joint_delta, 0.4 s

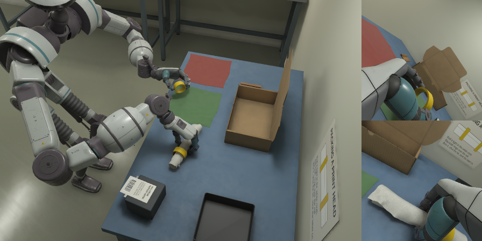R joints 89 48 -61 112 37 -84 64, 773 -204 871, 3 -1 -100, 99 -16 3, 31, tips 21 28 154, 30 80 155, 6 80 155. L joints 43 53 -45 133 -39 -44 172, 646 110 927, 62 -79 0, -79 -62 1, 50, tips 21 -19 153, 30 -90 154, 6 -90 154. Torso joints 386. Base. Camera 997 -1006 1939, -20 65 -74, 96 29 0

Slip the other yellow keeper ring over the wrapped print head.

R504501503505501494500485t502525494i499484495m500491496 L499500500501500500500485t501487499i500508499m500505499 B500500500
